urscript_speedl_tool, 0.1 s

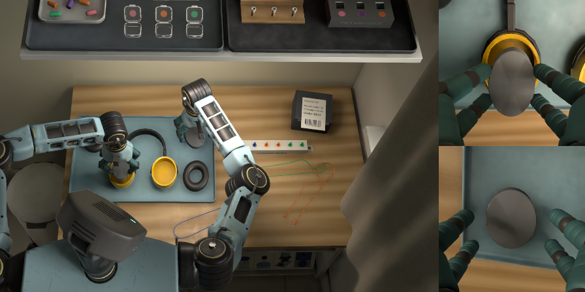R 17 1538 879, 0 100 1, -97 0 -23, 74, tips 19 -45 131, 19 45 131, -19 45 131, -19 -45 131. L -200 1509 741, 0 100 0, 100 0 1, 40, tips 19 28 130, 19 -28 130, -19 -29 131, -19 28 131. Base. Camera 2345, 5 88 47, 100 -6 0

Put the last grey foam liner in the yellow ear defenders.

speedl(in_tool([-0.004, -0.004, 0.056, 0.00, 0.00, 0.00]), a=5) # right
rq_move(108) # right
set_thumb([0.000, 0.015, 0.000]) # right
set_index([0.000, -0.015, 0.000]) # right
set_middle([0.000, -0.015, 0.000]) # right
set_ring([0.000, 0.015, 0.000]) # right
speedl(in_tool([0.008, -0.002, 0.039, 0.00, 0.00, 0.00]), a=5) # left
rq_move(198) # left
set_thumb([0.000, 0.000, 0.000]) # left
set_index([0.000, 0.000, 0.000]) # left
set_middle([0.000, 0.000, 0.000]) # left
set_ring([0.000, 0.000, 0.000]) # left
set_base([0.000, 0.000, 0.00])
